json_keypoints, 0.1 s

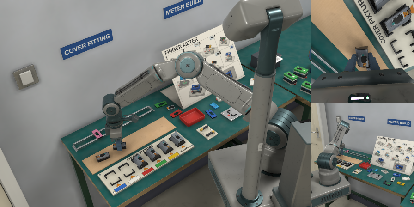R 365 554 41, 0 0 -100, -99 12 0, 34. Base. Camera -796 545 1174, 77 -11 -63, -21 -98 -8
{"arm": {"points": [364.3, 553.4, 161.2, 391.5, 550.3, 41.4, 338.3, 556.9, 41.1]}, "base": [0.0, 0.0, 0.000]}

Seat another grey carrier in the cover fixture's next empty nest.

{"arm": {"points": [347.1, 552.2, 182.6, 357.4, 554.2, 62.6, 337.7, 551.0, 62.5]}, "base": [-0.2, 0.0, 0.000]}
